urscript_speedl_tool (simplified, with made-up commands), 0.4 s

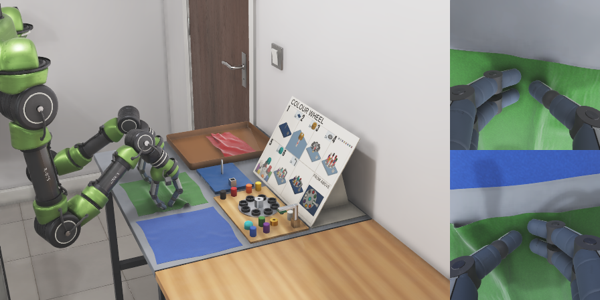R -207 955 1762, -1 100 0, -95 -1 -32, 6, tips 0 -12 145, 12 11 146, -12 12 146. L -270 955 1948, -1 100 -1, 92 1 38, 8, tips 0 13 145, 12 -13 147, -12 -13 147. Base. Camera 972, -1 40 92, 100 2 0

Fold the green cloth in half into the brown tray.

right: speedl(in_tool([0.001, 0.016, -0.004, 0.00, 0.00, 0.00]), a=5)
right: rq_move(223)
right: set_thumb([0.000, -0.003, 0.000])
right: set_index([0.000, 0.002, 0.002])
right: set_middle([0.000, 0.000, 0.000])
left: speedl(in_tool([0.001, -0.003, 0.000, 0.00, 0.00, 0.00]), a=5)
left: rq_move(217)
left: set_thumb([0.000, 0.000, 0.000])
left: set_index([0.000, 0.000, 0.000])
left: set_middle([0.000, 0.000, 0.000])
set_base([0.000, 0.000, 0.000])
